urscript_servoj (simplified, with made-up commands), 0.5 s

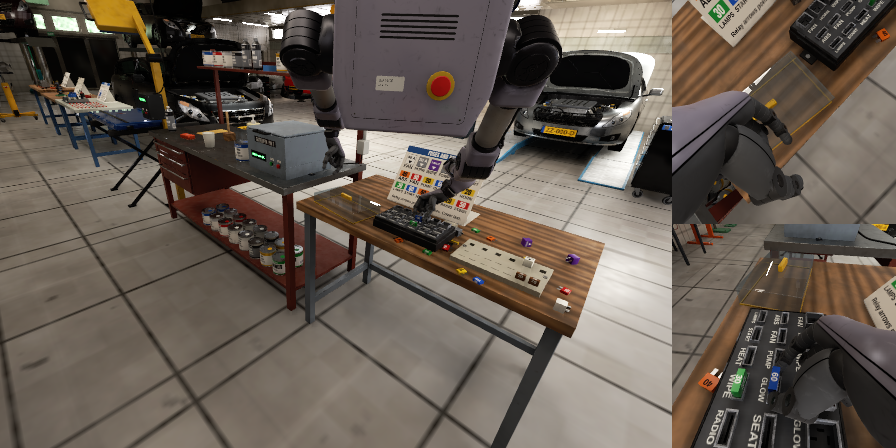R joints 32 2 45 44 -76 -44, 512 -146 73, -43 29 -85, 71 70 -12, 12, tips 15 28 124, 22 66 126, 5 45 63, -12 43 56, -28 40 51. L joints 55 -1 32 6 -90 -46, 598 259 217, -46 34 -82, -51 65 56, 24, tips 15 -20 124, 23 -73 125, 5 -44 74, -11 -40 66, -27 -38 59. Torso joints 664. Base. Camera -712 34 631, 88 13 -46, 16 -99 4
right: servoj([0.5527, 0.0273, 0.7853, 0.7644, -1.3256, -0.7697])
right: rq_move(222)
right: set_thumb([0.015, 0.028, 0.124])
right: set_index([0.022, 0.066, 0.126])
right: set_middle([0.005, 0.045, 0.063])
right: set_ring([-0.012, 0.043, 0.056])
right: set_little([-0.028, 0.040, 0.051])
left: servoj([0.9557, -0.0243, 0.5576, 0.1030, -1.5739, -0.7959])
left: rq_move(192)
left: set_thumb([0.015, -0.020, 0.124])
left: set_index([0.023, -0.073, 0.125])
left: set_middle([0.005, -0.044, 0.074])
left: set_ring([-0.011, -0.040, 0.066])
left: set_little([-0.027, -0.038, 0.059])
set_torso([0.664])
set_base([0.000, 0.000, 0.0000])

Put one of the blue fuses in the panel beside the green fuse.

right: servoj([0.5370, 0.0589, 0.7776, 0.8775, -1.3072, -0.8469])
right: rq_move(255)
right: set_thumb([0.017, 0.048, 0.117])
right: set_index([0.021, 0.047, 0.119])
right: set_middle([0.005, 0.044, 0.063])
right: set_ring([-0.012, 0.042, 0.055])
right: set_little([-0.027, 0.040, 0.051])
left: servoj([0.9546, -0.0240, 0.5598, 0.1028, -1.5752, -0.7960])
left: set_thumb([0.014, -0.019, 0.124])
left: set_middle([0.005, -0.044, 0.075])
left: set_ring([-0.011, -0.040, 0.067])
